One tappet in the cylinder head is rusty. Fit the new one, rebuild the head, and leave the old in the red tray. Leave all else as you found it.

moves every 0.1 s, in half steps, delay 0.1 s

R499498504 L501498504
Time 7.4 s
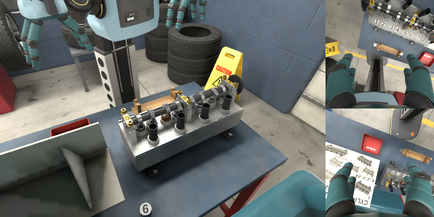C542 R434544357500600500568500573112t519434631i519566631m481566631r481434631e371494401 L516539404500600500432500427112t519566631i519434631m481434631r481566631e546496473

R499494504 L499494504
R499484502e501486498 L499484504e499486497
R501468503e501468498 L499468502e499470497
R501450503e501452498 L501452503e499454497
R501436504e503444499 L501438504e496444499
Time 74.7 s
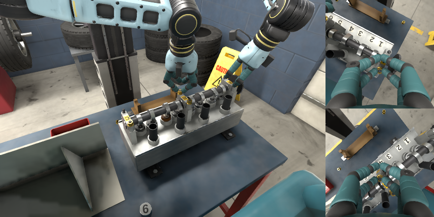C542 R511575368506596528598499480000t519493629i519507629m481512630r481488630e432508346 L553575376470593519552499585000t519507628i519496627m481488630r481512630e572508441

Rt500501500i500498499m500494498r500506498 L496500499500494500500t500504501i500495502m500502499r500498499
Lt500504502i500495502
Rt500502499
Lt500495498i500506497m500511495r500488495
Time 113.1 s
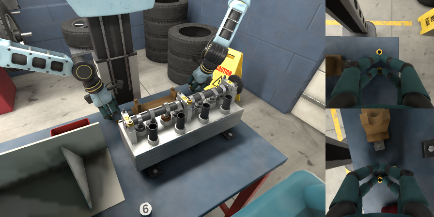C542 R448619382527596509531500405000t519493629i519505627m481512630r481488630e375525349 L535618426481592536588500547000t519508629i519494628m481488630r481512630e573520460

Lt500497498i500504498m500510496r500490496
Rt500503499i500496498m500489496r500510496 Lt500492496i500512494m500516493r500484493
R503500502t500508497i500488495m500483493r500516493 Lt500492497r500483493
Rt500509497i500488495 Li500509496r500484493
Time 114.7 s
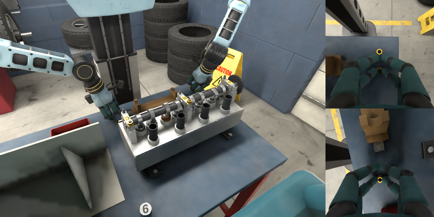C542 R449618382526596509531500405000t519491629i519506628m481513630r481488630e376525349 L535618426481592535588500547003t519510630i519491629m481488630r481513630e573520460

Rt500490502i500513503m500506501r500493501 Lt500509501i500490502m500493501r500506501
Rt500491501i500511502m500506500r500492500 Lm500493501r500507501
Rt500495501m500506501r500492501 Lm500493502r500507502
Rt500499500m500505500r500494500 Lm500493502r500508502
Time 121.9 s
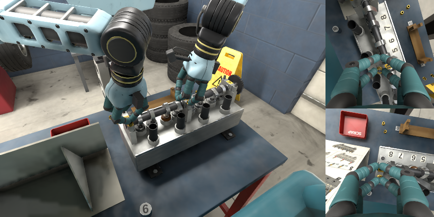C542 R473575334481596522577500564000t519491630i519507628m481506628r481493628e409513341 L512576352471596496484500599000t519509629i519493628m481487631r481512631e560497419

R493504493500410500500t500505498i500494497m500494498r500506498 L503500492498418499500t500496498i500505497m500513494r500489495
R494504491500398500500i500491496m500492497r500508497 L505498492498406499500t500489495i500515492m500522489r500480490
R495504489499386502500t500507498i500490496m500491497r500509497 L507498493499398502500t500488494i500518491m500524487r500478488
R496504488501372503500t500502499i500496499m500494498r500506498 L510498492499384502500t500494497i500510495m500520490r500482491e486456493
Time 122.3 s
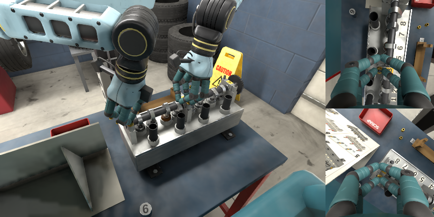C542 R472575333474596510535500593000t519493629i519505628m481506628r481493628e411512341 L513576350477596483440500580000t519507628i519495627m481488631r481511630e561493420

R499504487501362503500t500497501i500504502m500501501r500499501 L513500494499372502500t500501501i500500501m500510496r500492497e475452484
R503504485501354503500 L514500497500362500500t500505502i500493503m500504499r500498500
R506504487499350502500 L514498500500356500500r500497499e472478474
R509504489499348502500t500505498i500494497m500494497r500506497 L515498503500354500500t500501500i500499500m500508497r500493497e470498469
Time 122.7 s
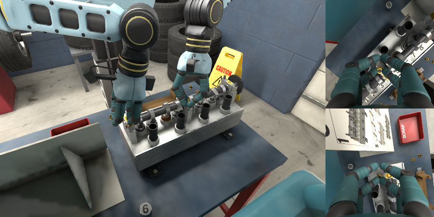C542 R472575329474596489461500592001t519490630i519508629m481506628r481493629e412509340 L515576349494596472402500521001t519510630i519492628m481487631r481513631e558485419

R513504492500348500500t500511495i500484492m500486493r500514493 L516498505498352499500t500493497i500510495m500517492r500484493e466506464
R513504494500348500500t500512494i500482490m500483491r500517491 L515500510498350499500t500488494i500518490m500524487r500477488e460506459
R516504498500348500500t500507496i500489494m500486493r500514493 L514498512498350499500i500515492r500478489e455502459
R515504503499348502500t500499500i500499499m500496498r500504498 L510498514498350499500t500495497i500509495m500519490r500482491
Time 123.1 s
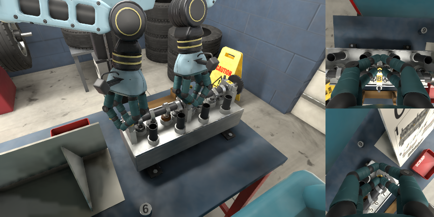C542 R474575327491596473405500531000t519494628i519504628m481507628r481493629e406505339 L518576350516596477418500442000t519507628i519496627m481489631r481512630e553485414

R516504505499348502500t500495502i500505502m500502501r500499501 L508500517501350498500t500501501i500499501m500509497r500491497
R515504510500348500500i500505502e446488503 L504500519501350498500t500506502i500493503m500503499r500497499
R513504513498348499500e452490504 L501500520501350498500t500505502
R512504515499348497500t500505498i500494497m500493498r500506498 L497500519501350498500t500501500i500499500m500508497r500493497
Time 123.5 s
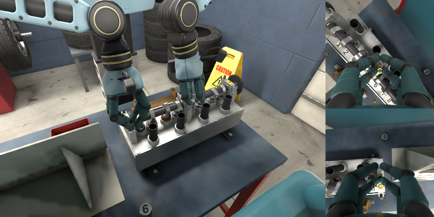C542 R478574328514596476414500449003t519489630i519508629m481507628r481493629e397503339 L520576352528596497489500401001t519510629i519492628m481488631r481513631e547486408

R508506517499348497500t500511495i500485492m500485493r500515493 L493500517501350498500t500492497i500510495m500517492r500484493
R505506518501348498500t500512494i500482490m500482491r500517491 L489500517500352500500t500487494i500518491m500523488r500477489
R502506518501350498500t500507497i500490495m500486493r500513493 L487500516500352500500r500478489
R500506519501350498500t500499500i500499500m500495498r500504498 L487500513500352500500t500495498i500509496m500519491r500482492
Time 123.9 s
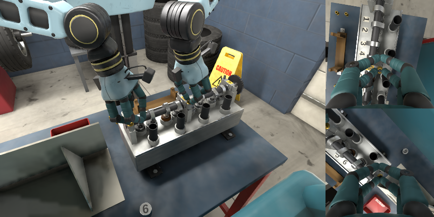C542 R479574330528596495481500402000t519493628i519504627m481507629r481493629e391502340 L519576355521596519567500426000t519507628i519496627m481489630r481512630e543490405

R497506519501350498500t500495502i500506503m500501501r500498501 L485500509500352500500t500501501i500499501m500509497r500491497
R492506519501348498500i500506502 L484502506502352501500t500506502i500493503m500503499r500497499
R489506517501356498500 L484502502502352501500r500497499e522506514
R491506513502394497500t500505498i500494497m500493497r500506497 L484502499502352501500t500501500i500499500m500507497r500493497e526496519
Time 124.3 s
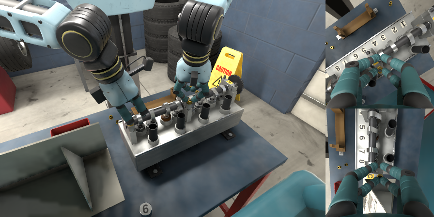C542 R479574333522596517561500420004t519489630i519509629m481507629r481493629e393505340 L516575357500596529600500500001t519510629i519492628m481488631r481513631e544492405

Rt500511495i500484492m500485493r500515493 L486500496500358500500t500497499i500503498m500509496r500490496e531490525
R497506508503476499500t500513494i500482491m500482491r500517491 L489500498499396502500t500495499i500506498m500510496r500489496
Rt500507497i500490495m500486493r500514493 Lt500496498i500506497m500511495r500488495
Rt500499500i500500499m500495498r500504498 L499500502501478503500t500496499i500505498m500513495r500487495
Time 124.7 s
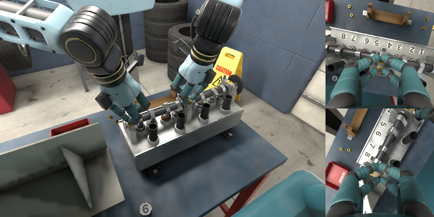C542 R478574334516596524584500446000t519493628i519504627m481507629r481493629e396506340 L513575356481596522575500566000t519508629i519494628m481488630r481512630e549491409

Rt500495502i500506502m500501501r500498501 L499500502t500496498i500506497m500514494r500486494
Ri500506502 Lt500502501i500497501m500505498r500495498
Rt500499500i500501500m500497499r500502499 Lt500504501i500495502m500503499r500497499
Rt500508496i500490495m500488495r500510495
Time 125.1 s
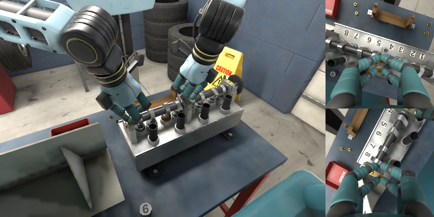C542 R478574334515596524585500447004t519489630i519509629m481508629r481493628e396506339 L513575356479596521571500570000t519508629i519494628m481488630r481512630e550491409

Rt500508496i500489495m500489495 Lt500502501i500497502m500503499r500497499
Rt500499500i500499500m500497499r500502499 Lt500503502i500496502m500500499r500500499
Rt500491503i500510504m500507502r500493502 Lt500506501i500493502m500496500r500504500
R499504504t500488503i500514504m500511503r500489503 L499500504500502500500t500507501i500492502m500494501r500505501
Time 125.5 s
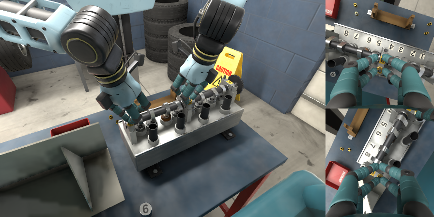C542 R478574334515596524585500447000t519492628i519505627m481507628r481493628e396506339 L513575356479596521572500570006t519512630i519490630m481487631r481513630e550491409

R499504504501502498500t500491502m500512503r500487503 L499498504500504500500i500494501m500494501r500505501
R501500503501506498500m500514504r500488503 L501496503500506500500m500497500
R502494501500516500500m500510502r500495501 L502492501500514500500r500501500
R503488499500532500500t500501500i500501500m500502500r500499500 L502488504500530500500
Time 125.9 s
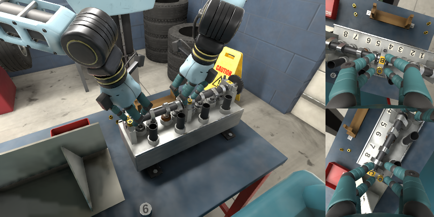C542 R478575335516596524584500445021t519481631i519518631m481519631r481481631e396506340 L513575356480596522573500568020t519518631i519482631m481482631r481518631e550491409

R504486498500558500500t500501500m500498499e483486501 L504486508498558499500
R506488494500592500500e475484502 L509488508498592499500
R505492492500618500500r500501500e472482503 L512492508500618500500
R505494489500634500500e475480502 L514496504500634500500
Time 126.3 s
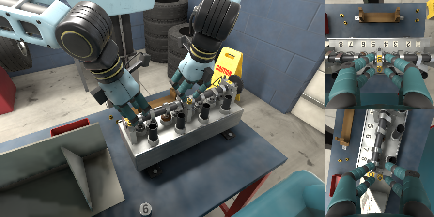C542 R479573333523596517559500419021t519482631i519519631m481519631r481481631e393504340 L515573357489596527592500538020t519519631i519482631m481482631r481518631e548491408

R503498488501638498500m500499500 L515498503501638498500
R502498487501640498500 L514498500501640498500
R498498489499642497500 L516498498501642498500e482486491
R495498489498642499500 L513498494501642498500
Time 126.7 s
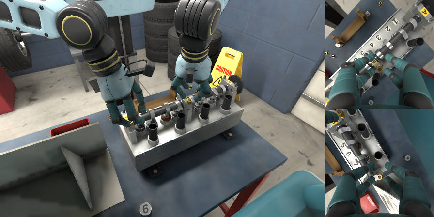C542 R479573330528596496486500401021t519482631i519519631m481518631r481482631e390501340 L517573356511596527593500462020t519519631i519482631m481482631r481518631e544491405

R494498491498642499500 L513498492498642499500
R491498492500642500500 L509500489500640500500
R488500492500642500500 L506500487500640500500
R486500496499642502500 L504500486501640498500
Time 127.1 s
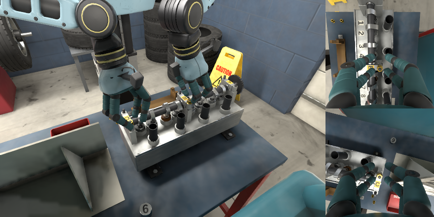C542 R478573328517596477419501441021t519482631i519519631m481518631r481482631e393500340 L520573354527596511537500407020t519519631i519482631m481482631r481518631e544488406

R487500498497642501500 L499498487498642499500
R485498505497642501500 L496498488498642499500e532482528
R484498506499644502500 L493498488500642500500e534484532
R485498509499644502500 L489498491500640500500
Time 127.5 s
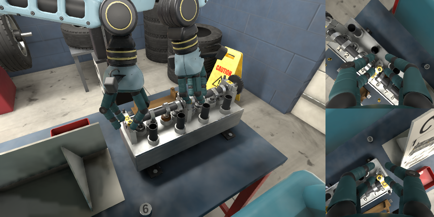C542 R475573327496596471401501517021t519482631i519519631m481518631r481482631e402502339 L520573351527596488459500409020t519519631i519482631m481482631r481518631e548485409

R485500512499642502500 L488500492500640500500
R488498514499642502500 L486498493500640500500
R491500518499640502500e537514505 L485500497500642500500
R493498517500642500500 L484498499499642502500
